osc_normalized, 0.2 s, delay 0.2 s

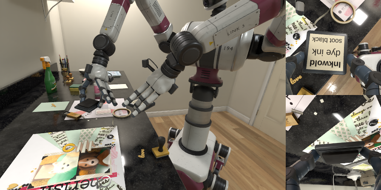R 590 -332 108, 48 7 -87, -10 100 3, 70, tips 0 -34 146, 23 104 127, 0 54 147, -23 108 124. L 494 -128 125, -8 -52 -85, -99 13 1, 70, tips 0 31 147, 23 -100 132, 0 -57 146, -23 -100 132. Camera 926 113 341, -80 -48 -36, -53 85 4

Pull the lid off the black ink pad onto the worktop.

[0.080, -0.177, -0.023, 0.003, 0.010, -0.231, 0.12, 0.000, 0.000, 0.000, 0.000, 0.000, 0.000, 0.000, 0.000, 0.000, 0.000, 0.000, 0.000, -0.016, -0.029, -0.094, 0.019, -0.001, 0.067, 0.12, 0.000, 0.000, 0.000, 0.000, 0.000, 0.000, 0.000, 0.000, 0.000, 0.000, 0.000, 0.000]
